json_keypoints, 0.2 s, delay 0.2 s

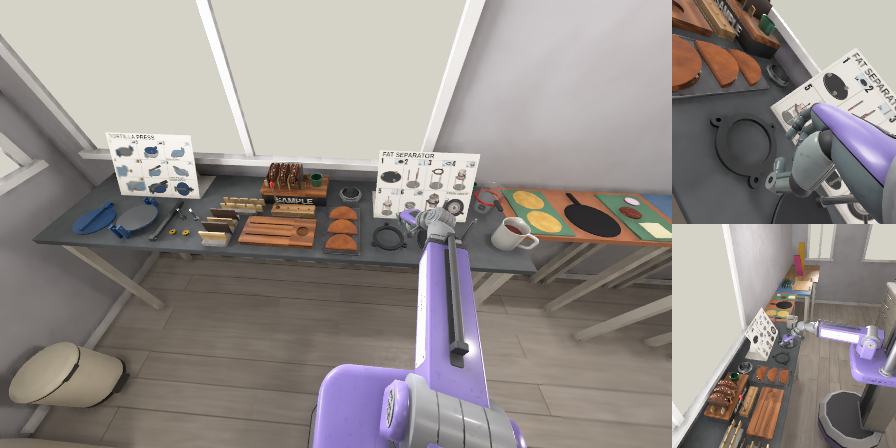R 645 -39 89, 12 -2 -99, 90 42 11, 14, tips 17 24 104, 17 71 104, 6 36 85, -8 31 77, -18 32 69. Base. Head 5 48. Camera 34 178 780, 67 6 -74, 9 -100 0
{"arm": {"points": [630.1, -37.0, 207.8, 629.6, -46.1, 86.9, 660.4, -31.8, 90.5], "thumb": [17.1, 24.4, 103.9], "index": [17.2, 71.2, 104.3], "middle": [6.4, 35.9, 85.4], "ring": [-8.3, 30.8, 77.5], "little": [-17.8, 32.0, 69.3]}, "base": [0.0, 0.0, 0.000], "head": [0.087, 0.838]}

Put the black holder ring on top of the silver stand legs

{"arm": {"points": [621.6, -27.6, 161.2, 607.1, -34.7, 41.2, 635.4, -20.2, 41.2], "thumb": [17.1, 26.4, 103.9], "index": [17.2, 69.5, 104.9], "middle": [5.9, 36.2, 86.9], "ring": [-9.3, 31.1, 77.7], "little": [-18.0, 32.4, 71.1]}, "base": [-0.2, 0.2, 0.000]}
